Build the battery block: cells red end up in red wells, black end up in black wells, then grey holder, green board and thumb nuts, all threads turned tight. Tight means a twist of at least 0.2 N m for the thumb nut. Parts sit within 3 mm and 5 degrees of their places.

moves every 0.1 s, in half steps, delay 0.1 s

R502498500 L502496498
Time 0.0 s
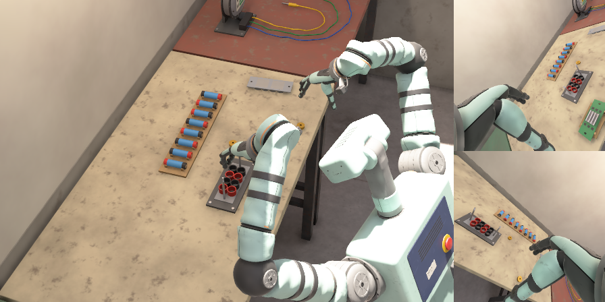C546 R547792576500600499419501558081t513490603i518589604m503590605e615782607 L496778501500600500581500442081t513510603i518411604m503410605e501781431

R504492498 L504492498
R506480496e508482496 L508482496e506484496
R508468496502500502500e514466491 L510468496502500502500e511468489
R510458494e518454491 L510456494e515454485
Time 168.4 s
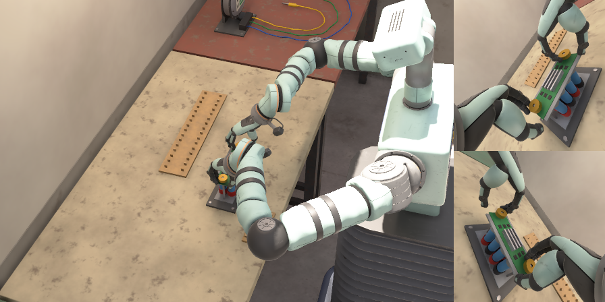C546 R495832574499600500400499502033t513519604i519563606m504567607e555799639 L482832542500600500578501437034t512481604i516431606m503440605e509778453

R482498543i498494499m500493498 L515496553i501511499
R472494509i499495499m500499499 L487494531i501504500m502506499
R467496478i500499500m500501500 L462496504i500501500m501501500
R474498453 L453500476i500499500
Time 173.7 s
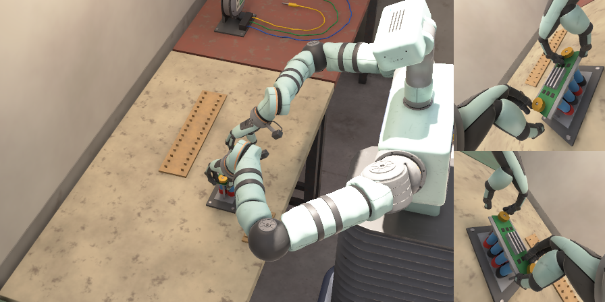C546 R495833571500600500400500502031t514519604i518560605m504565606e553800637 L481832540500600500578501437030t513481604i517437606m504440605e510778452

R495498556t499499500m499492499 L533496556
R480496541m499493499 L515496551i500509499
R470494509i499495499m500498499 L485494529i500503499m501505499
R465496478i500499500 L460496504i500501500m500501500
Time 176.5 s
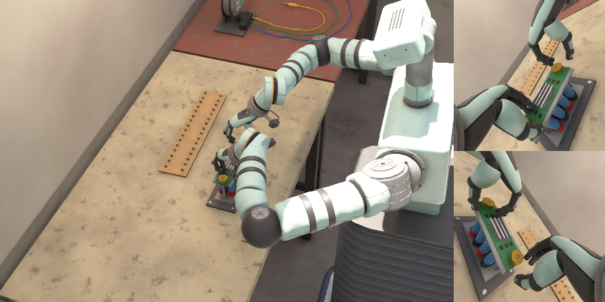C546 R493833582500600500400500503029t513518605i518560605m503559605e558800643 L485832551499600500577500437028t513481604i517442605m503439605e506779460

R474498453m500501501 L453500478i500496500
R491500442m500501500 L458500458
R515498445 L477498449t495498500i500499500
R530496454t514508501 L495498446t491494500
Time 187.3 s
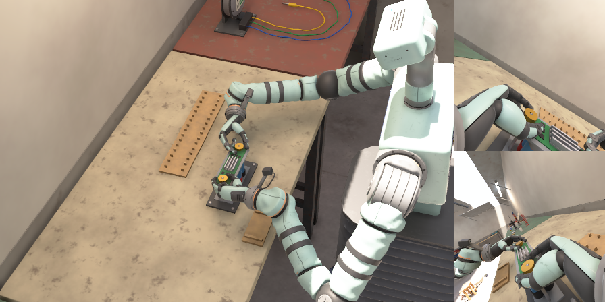C546 R493834574547526416413500451015t513520605i513558605m505537562e565825631 L480834547468526591594501533015t513480605i513442606m505463562e548840450

Rt500505500i500495500 L502496502t500495500i500506500
Rt500505500i500494500 Lt500496500i500506500
Rt500500499i500494500 Lt500496500i500506500
Ri500494500 Lt500493498i501508498
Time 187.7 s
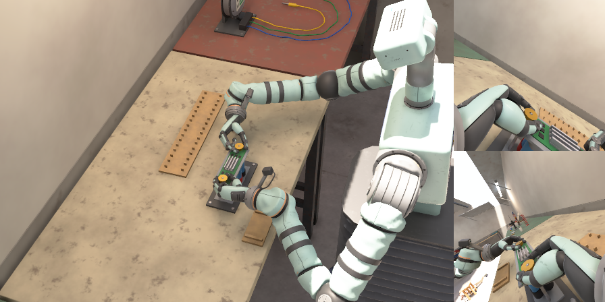C546 R493834574547526416413500451008t513524605i513552606m505537562e565825631 L480834547468526591594501533008t513476605i513448606m505463562e548840450

Rt501516495i502486495m500499499 Lt502478492i504522490m500500498
Rt503531487i505473485m500500497 Lt504467483i507532480m500500497
Rt505541478i508465476 Lt503472488i505526486
R506496500m500500497 L504496504t503470485i505526484m500500498
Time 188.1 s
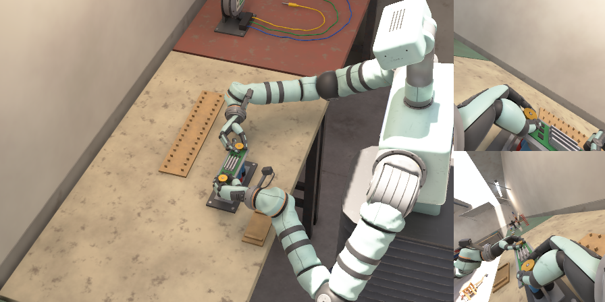C546 R493835574547525416413500451004t513526604i514548605m505537560e565825631 L479834547468526591594500533003t513473604i514453604m505462559e548841451

R510496494i506470480m500500498 L501494512t504467482i506528482m500500498
R511494489i506472481m500500498 L497494520t505465479i507531479m500500498
R515494483t504535480i506474483 L497492526t504465480i506528481m500500499
R517494481500504500500 L499492528500506500500t504466481i506526482m500501500
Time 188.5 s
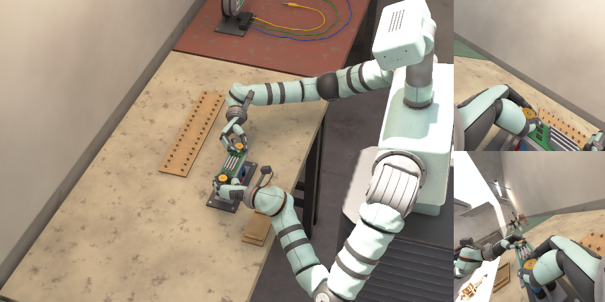C546 R494835572547526416412500452001t514528603i515542602m505541554e566826631 L479835548468526591594500533000t514472603i515459602m505460554e547841452

R517494481500516500500t504536480i506475483m501498500 L503492528500520500500m501502500
R515494481498524500500 L505490526500532500500i505522485
R515494481498528500500 L507490526500536500500
R515494481500530500500 L509490526502536500500e447438477
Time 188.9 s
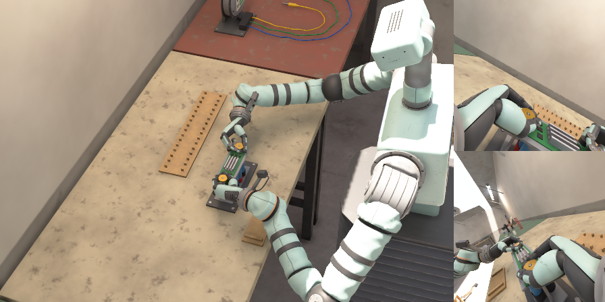C546 R493835572535526410407500464000t514527604i515539601m505540553e571829633 L479835549483526595599501517000t515473603i515462600m505461551e543836447

R513494481500532500500 L511490525502536500500
R513494481500534500500 L513490523500536500500
R511494481500536500500 L513490523500536500500
R511494481498534500500 L515490523500532498500
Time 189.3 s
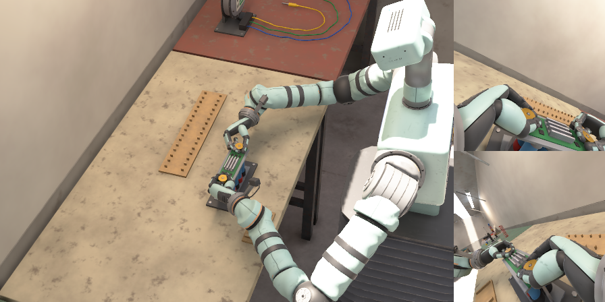C546 R492835572513526404401500487000t514527603i515539601m505540553e580834636 L480835549508526596600501491000t515473603i515461601m505461551e534821440

R509494480498532500500 L515492523500530498500
R509494480500528500500 L515494523502530498500
R509494480500526500500 L517494521502528496500
R507494480498524500500 L517492521500526496500
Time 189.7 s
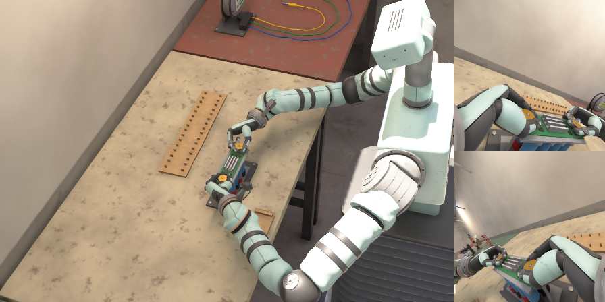C546 R491835572492526404400500509000t515527604i515539601m505540553e586837638 L481835549527527592596502471000t514473603i515462601m505461550e526809439

R507494480498524500500 L519492519502526498500
R505494480500524500500 L519492519502528498500
R505494480500526500500 L521492519500530498500
R503494480498528500500 L521492517500534498500
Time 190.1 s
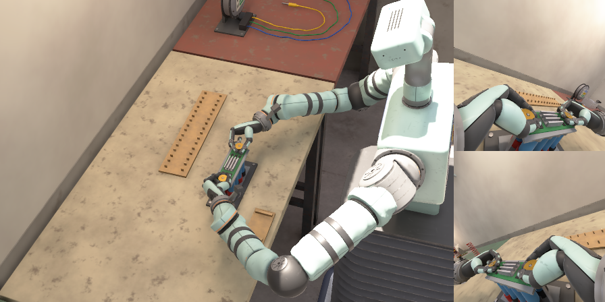C546 R490835572476526407403500525000t515527604i515539601m505540553e591841635 L481835549544527586589501454000t515473603i515462601m505462550e520799442

R503494480498530500500 L521492515502536498500
R501494480498532500500 L523492515500538498500
R501494480498532500500e514534409 L523492513500538498500
R499494480498532500500e510524419 L523492511500538496500
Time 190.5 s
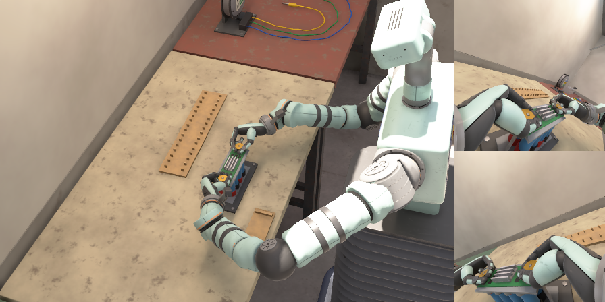C546 R490835573457526413410500544001t514526604i515539601m505540553e596849621 L482835549563527573575501434000t515473603i515462601m505462549e514793448

R499494480498530500500e506520422 L524492509500536496500
R497494480498530500500e504516422 L524492509500536498500
R497494482500530500500e502510422 L524492507498536498500
R495494482500532500500e500506422 L524492507498534498500
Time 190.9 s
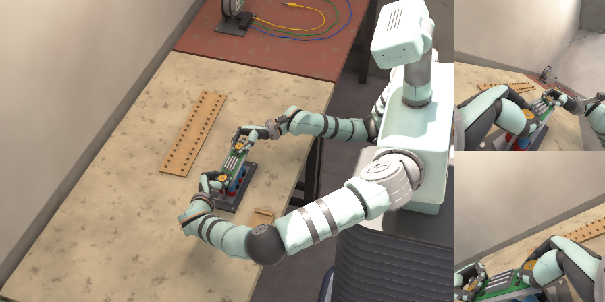C546 R489835573440526424421500562001t515526604i515538601m505540553e600853609 L483835548579526555557502418000t515473603i515462601m505462549e509792457

R495494482498532500500e498502422 L524492505500532498500
R493494482498530500500e496500424 L524492505498532498500
R493494484498532500500e494496428 L524490503498530498500
R493494484498526500500e491494440 L522490503500528498500
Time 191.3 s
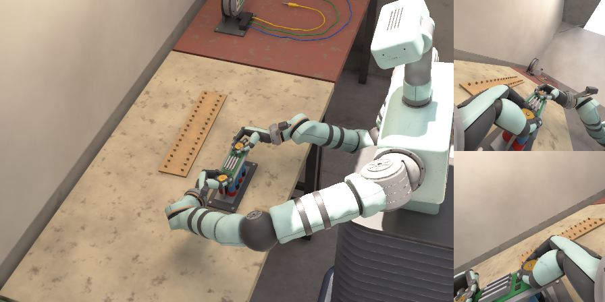C546 R489835574426526438436500577001t515526603i515538601m505540553e603855597 L484835548589527537538501408000t515472603i515462601m505463548e506792467

Re486494461 L522490503500528498500
L522490503500522500500
L522490503500512500500
hold
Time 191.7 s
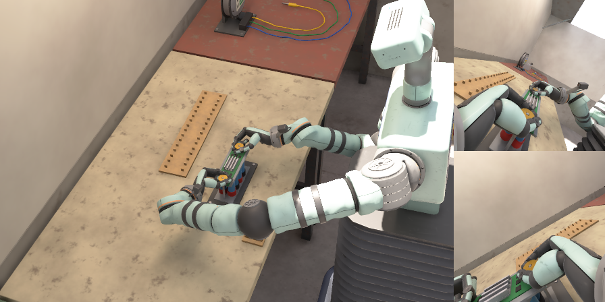C546 R489835574422526443441500581001t514526603i515538601m505540553e604855592 L484835547594526524524501403000t515472603i515461601m506462548e504794476

hold
R499494488500502500500t501521492i502489493m500499500e488498497 L514492501500502500500t501482493i503512493m500500502
R506494492500500500500t499500500i500499500m500500501e491500512 L506492500500500500500t500499500i500501500m500500501
R508494496t500499500i500500499e495500514 L502492498t500501500i500499500
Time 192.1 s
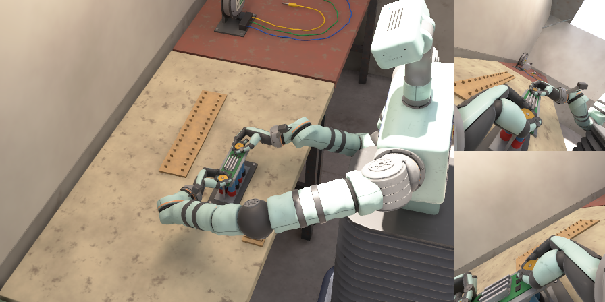C546 R489835574422526443440500580002t514526604i515540601m505541554e604855594 L484835547594526524525501403000t515472603i515460601m506462548e504794477

R510494498t500498500i500499499e498500510 L498492496498500500500t500501500
R512494499t500499500i500499499e500500510 L496494496t500500499i500500499
R512496503t500497500i500499499e503500514 L494496496t500501500i500499500
R512496505t499492500i499510500m500498503e503500518 L492496496t499509500i499487501m500501504
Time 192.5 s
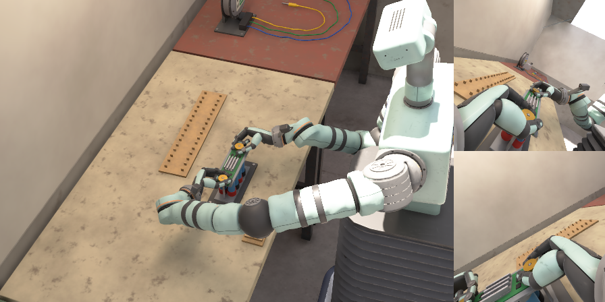C546 R490835574422526443441500580007t514524604i514547604m505541554e603855597 L483834547594526524525500403004t515475603i514455603m506462549e504794478

R512496507t499492501i499515501m500497504e503500518 L492494496t498512501i499482502m500500507
Ri499517501m500498503 L496496498t497513501i499481501m500501509
Ri499513501m500498504 Lt498505501i499489501m500500506
Ri500504500m500499504 Lt499499500i500498500m500500505
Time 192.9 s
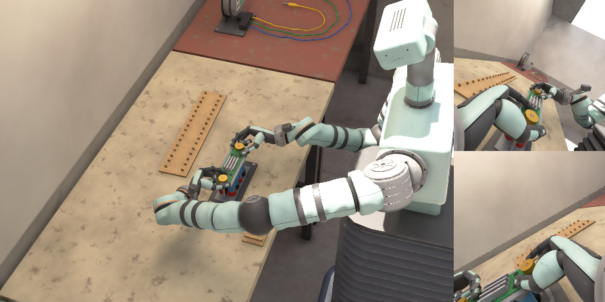C546 R491835575422526443441500581022t513516604i513563605m505538558e604855600 L482834546594526524525500403025t513487604i513436605m506463557e504795481

Ri500498500 Lm500500504
Rm500500502 Lt500497500m500500504
hold
R502496502
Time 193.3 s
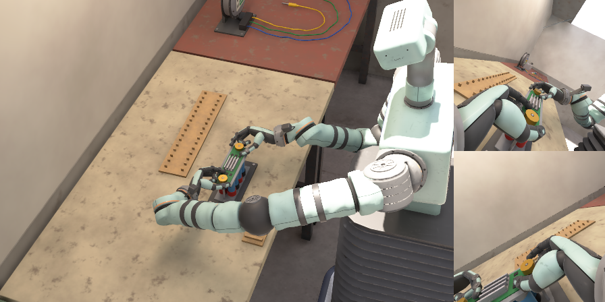C546 R491835575422526443441500581022t513515605i513563605m505537562e604855600 L482834546594526524525500403022t513485604i513436605m506464562e504795481

hold
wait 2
R504496504500476502500e483486593 L502496496500486500500
R504496504500452502500 L500496492500470500500
R502496508500444500500e460442668 L500496494500460500500
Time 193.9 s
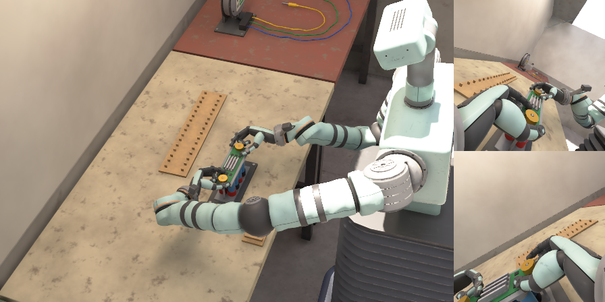C546 R491835575426526438436500577022t513515605i513563605m505537562e603854608 L482834546593526528529500404022t513484604i513437605m506463562e504794478

R500496506500444500500e452418657 L502494496500456500500
R500496502500446500500 L504496496500452500500
R500494502500448500500 L506496494500448500500
R498496504500456498500 L506498494500446502500
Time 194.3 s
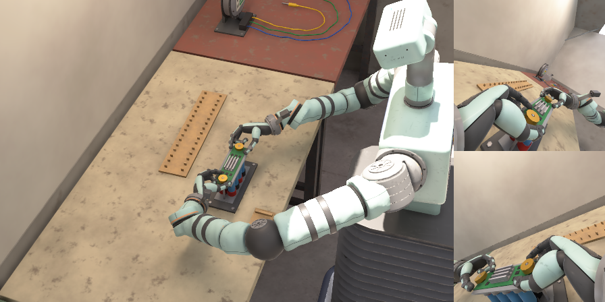C546 R492835574456525414411499545022t513515605i513563605m505537562e594838640 L481834546579526556558500418022t513484604i513437605m506463562e508792459

R498496508500466498500 L506498496502442502500
R498496506500472500500 L506498498502442500500
R500496504500478500500 L506498498500448500500
R500496502502480500500 L506498498500454500500
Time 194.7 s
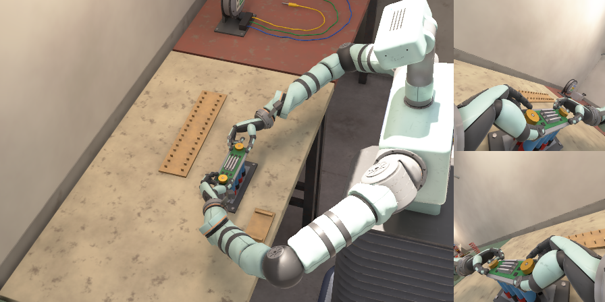C546 R492835575482525405402499519022t513515605i513563605m505537562e581814656 L481834546549525584586500450022t513484604i513437605m506463562e518795443

R500496502502480500500 L506500500500460500500
R500496502500478500500 L506500500500462500500
R500496500500474500500 L506498500500458500500
R498496500502464500500 L506496500500450502500e577620524
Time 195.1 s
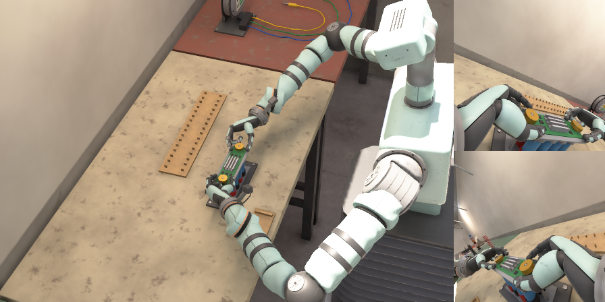C546 R492835575496525403400499504022t513515605i513563605m505537562e571796657 L481834546521525594598500479022t513484604i513437605m506463562e529811437

R498498498502456500500 L506496500500444502500
R500498496502450498500 L504496504500442502500
R504498492502452498500 L502498508500446500500
R504496494500470498500 L502498508502466500500
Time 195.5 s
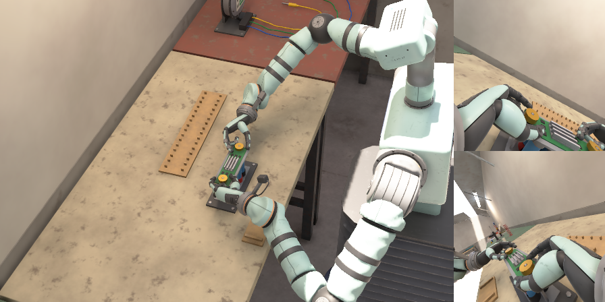C546 R492835575526526407404499473022t513515605i513563605m505537562e558784648 L480834546483526595598500518022t513484604i513437605m506463562e547836445

R504496498500490500500 L502496506
L502496504500498502500
hold
hold
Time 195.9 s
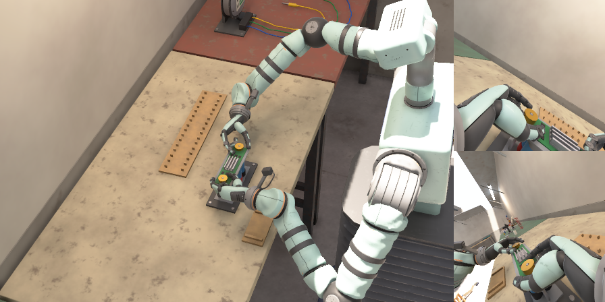C546 R493835574539526412408500460022t513515605i513563605m505537562e554783643 L480834546468526591594500533022t513484604i513437605m506463562e553844454

hold
Rt500505500i500496501 Lt500496500i500504500
hold
Rt499505500i500495500 Lt500496500
Rt499505500i500493500 Lt500496500i500503500
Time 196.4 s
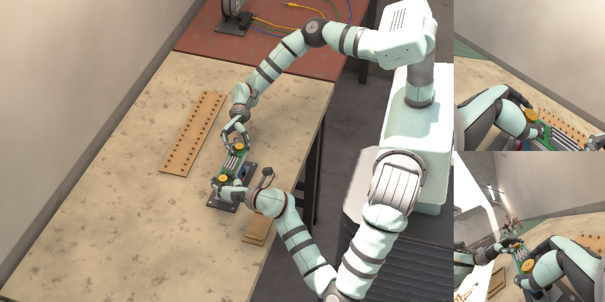C546 R493835574538526411408500460017t513519605i513560606m505537562e554783643 L480834546468526591594500533017t513481604i513440605m506463562e553844454

Rt500505500i500493500 Lt500496500i500503500
Rt500505500i500494500 Lt500496500
Rt500505500i500493500 Lt500496500i500503500
Rt500505500i501493500 Lt500496500i500503500
